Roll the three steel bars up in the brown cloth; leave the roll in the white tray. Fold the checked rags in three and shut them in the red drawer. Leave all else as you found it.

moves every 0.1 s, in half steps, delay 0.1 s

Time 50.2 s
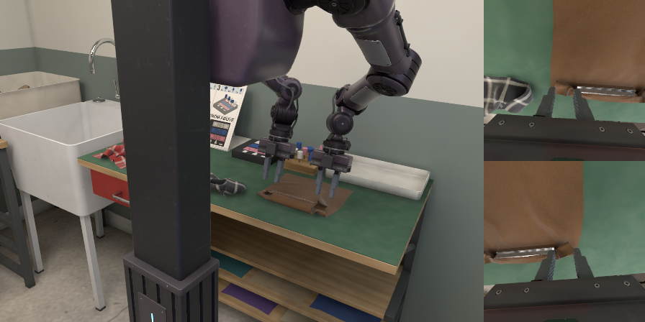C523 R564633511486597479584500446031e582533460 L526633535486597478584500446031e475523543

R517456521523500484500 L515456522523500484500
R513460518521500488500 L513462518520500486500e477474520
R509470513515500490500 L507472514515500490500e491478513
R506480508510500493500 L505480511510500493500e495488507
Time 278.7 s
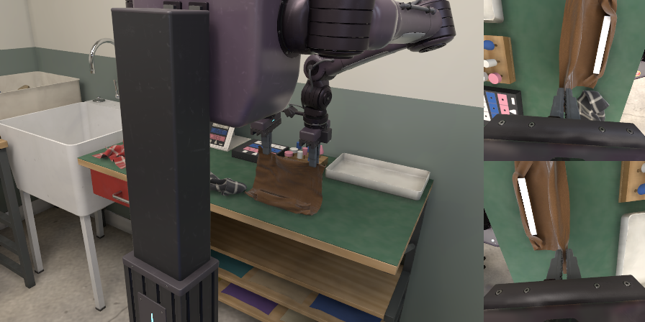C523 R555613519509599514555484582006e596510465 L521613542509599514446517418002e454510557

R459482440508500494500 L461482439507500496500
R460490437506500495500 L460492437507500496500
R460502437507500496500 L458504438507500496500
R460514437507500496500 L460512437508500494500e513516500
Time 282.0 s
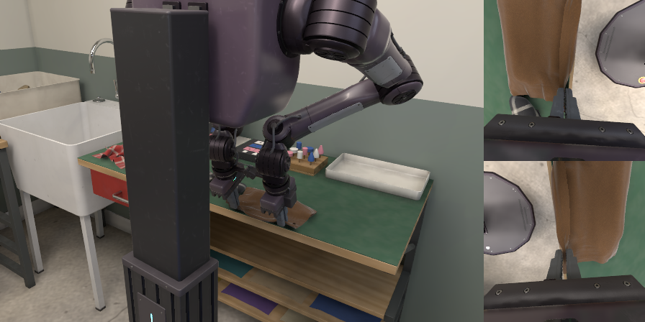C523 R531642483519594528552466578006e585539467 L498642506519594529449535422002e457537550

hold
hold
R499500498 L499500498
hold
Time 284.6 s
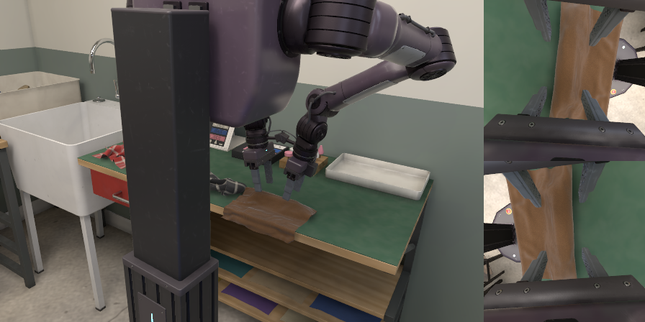C523 R539634510483598511554500584060e597524461 L520634523518598489447500415060e450524555

hold
hold
R501502497 L499504498
R498506496500500500503 L499508498500500500503
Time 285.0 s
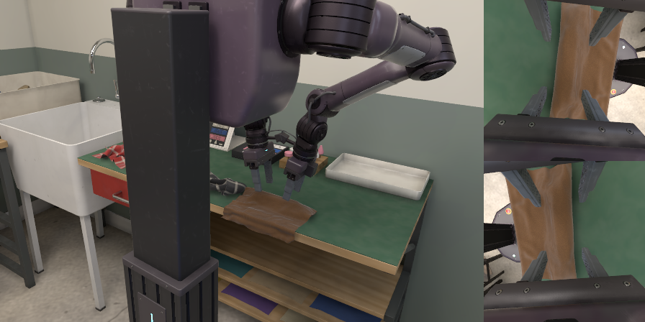C523 R539634511483598511554500584060e597524461 L520634523518598490447501415060e450524555

R498512496 L498512496
R498518496 L497516495
R497522495 L497522495e512510496
R497524495 L498524496e513512496
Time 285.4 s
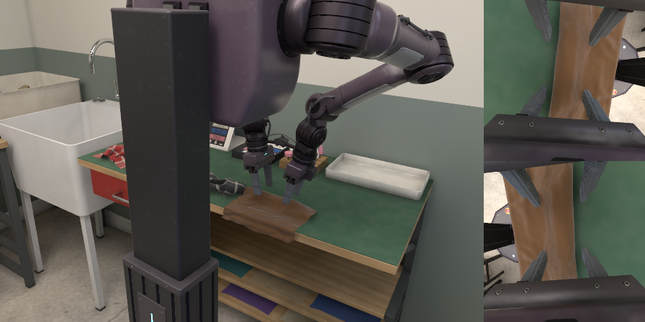C523 R539638510483598511554500584063e597526461 L520638523518598489447500415063e451526555

R498522496 L500522496e512510496
R500522496 L498522496
R501518497 L498518496
R499514498 L499514498
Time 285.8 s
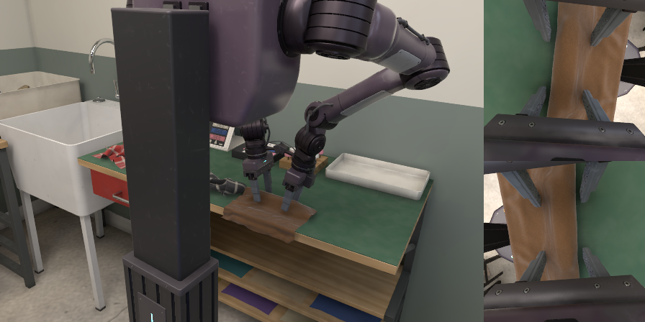C523 R539643510483598511554500584063e595529461 L519643522518598489447500415063e453528554

R499508498 L499508498
R499504498 L499504498
R499502498
hold
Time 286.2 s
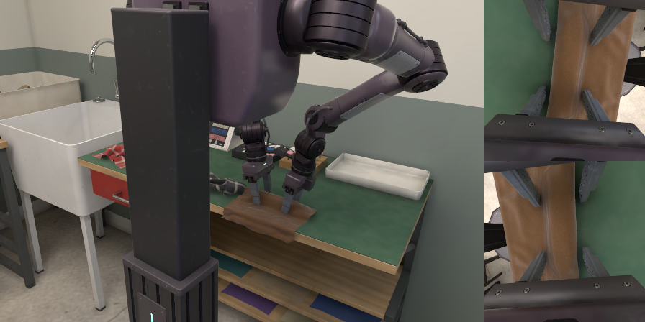C523 R539645510483598511554500584063e594531461 L519645522518598489447500415063e453529553

hold
hold
R499498498500500500491 L499500498500500500491
hold
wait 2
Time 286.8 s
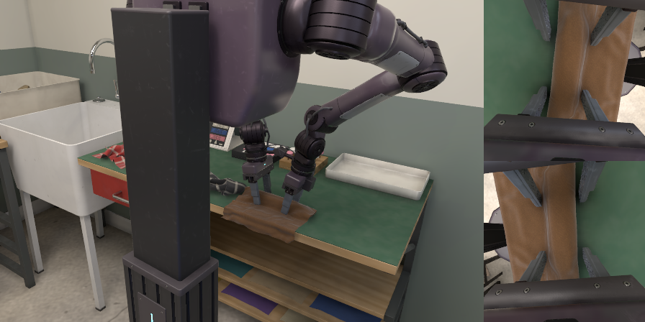C523 R539645510483598511554500584057e594531461 L519645522518598489447500415055e453530553

hold
hold
R499500498502500499492 L501500497500500500492
R502500499 L502500499
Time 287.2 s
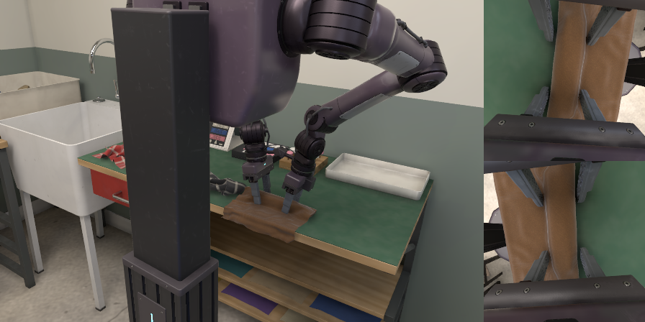C523 R539645510483598511554500584048e594531462 L519645522518598489447500415048e453530553

R502498499500500500492 L500498500502500499490
L500498500502500499490
R500498500501500502497 L501498502500500500500
R500500500
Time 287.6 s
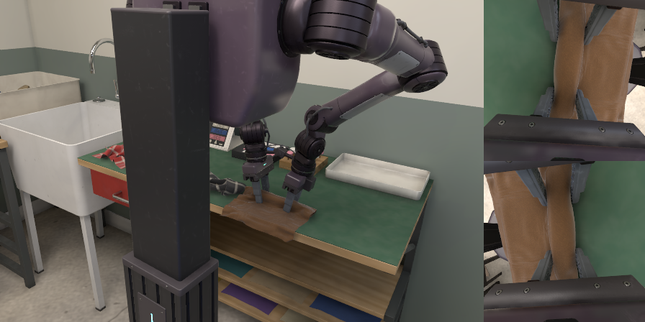C523 R539645510483598511554500584036e594531461 L519645523518598490447501415037e453530553

R500500500500500500500
hold
hold
R502498499500500500494 L502498499500500500492
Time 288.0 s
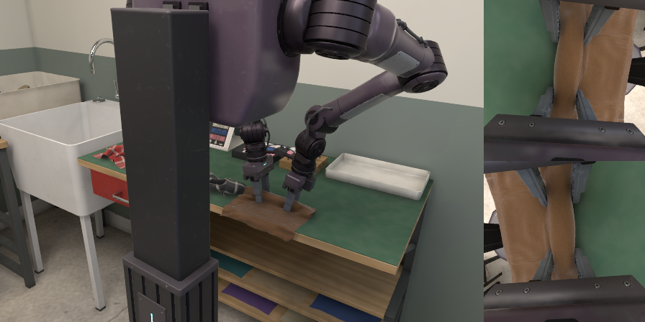C523 R539645510482598511554500584036e594531461 L519645523518598489447500415037e453530553

hold
R502500499 L500500500
L500500500
L500500500502500499504
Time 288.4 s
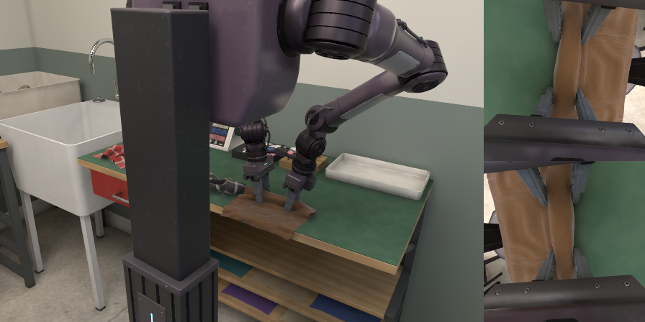C523 R539645510482598511554500584030e594531461 L520645523518598489447500415029e454530553

hold
R499498498502500499490 L499498498500500500492
R499498498502500499490
R502500499500500500490 L500500500
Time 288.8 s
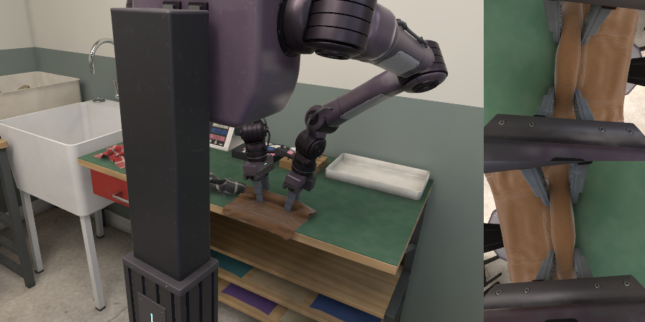C523 R539645510483598512554500584030e595531461 L520645523518598489447500415030e453530553

hold
R499500498500500500490 L500500500500500500490
R499500498500500500490 L499500498500500500490
R499502498500500500490 L499502498502500499490
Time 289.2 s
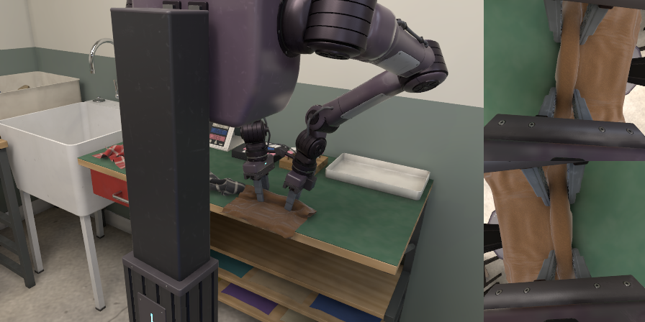C523 R540645511482598512554500584026e595531461 L520645523518598489446500416026e453529553

hold
hold
hold
hold
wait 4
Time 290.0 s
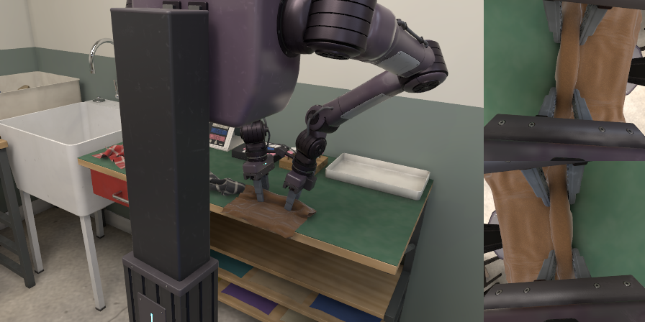C523 R539645511482598512554500584026e595531461 L520645523518598489446501416026e453529553

hold
hold
hold
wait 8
R501500497 L499500498
